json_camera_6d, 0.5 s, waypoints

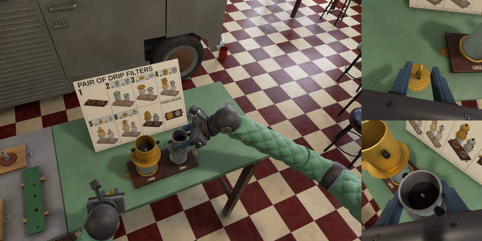R -5 68 975, -74 33 59, 17 -76 63, 60. L -245 250 902, -17 -11 98, 98 -11 16, 33. Base. Camera 945, 5 -63 -78
{"right": {"position": [-0.005, 0.068, 0.975], "rotation": [-0.652, -0.563, -0.508, 0.167, -0.760, 0.629], "gripper": 0.060}, "left": {"position": [-0.245, 0.250, 0.902], "rotation": [-0.093, -0.987, -0.132, 0.981, -0.113, 0.157], "gripper": 0.033}, "base": [0.000, 0.000, 0.000]}

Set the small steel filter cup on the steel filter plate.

{"right": {"position": [-0.006, 0.072, 0.980], "rotation": [-0.612, -0.579, -0.539, 0.166, -0.761, 0.628], "gripper": 0.053}, "left": {"position": [-0.248, 0.255, 0.920], "rotation": [-0.071, -0.988, -0.135, 0.986, -0.091, 0.143], "gripper": 0.033}, "base": [0.000, 0.000, 0.000]}
